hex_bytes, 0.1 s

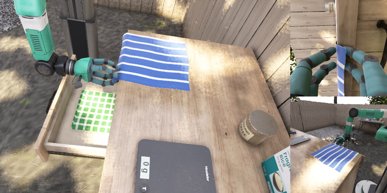R -34 571 539, 100 4 -5, -4 100 0, 9, tips 18 -12 147, 18 13 147, -18 13 147, -18 -13 147. Camera 863, 11 78 61, 99 -14 0

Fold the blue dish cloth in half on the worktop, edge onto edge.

800800800800800800FED8008148008007EE8008007EE80080081E800
